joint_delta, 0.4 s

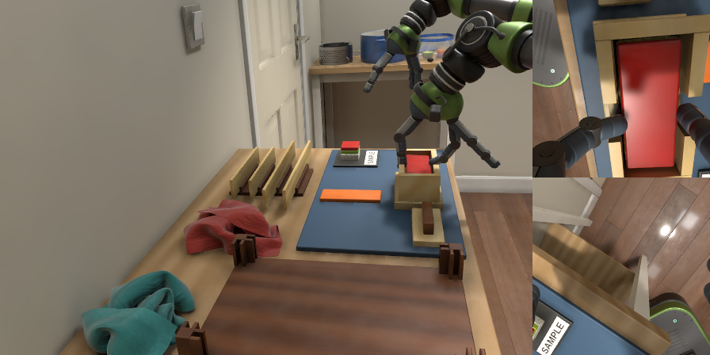R joints 8 14 87 41 -75 105, 632 -217 138, 24 2 -97, -47 -87 -13, 126, tips 0 -75 146, 12 74 147, -12 74 147. L joints -29 -15 111 -31 -67 -132, 401 110 77, 2 4 -100, 97 25 3, 90, tips 0 53 146, 12 -106 126, -12 -2 141. Torso joints 780. Base. Camera 81 967 427, 60 -71 -37, -78 -62 -9

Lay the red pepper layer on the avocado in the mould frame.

L500500498499501501508t500506500i500501501m500495503 B500500500
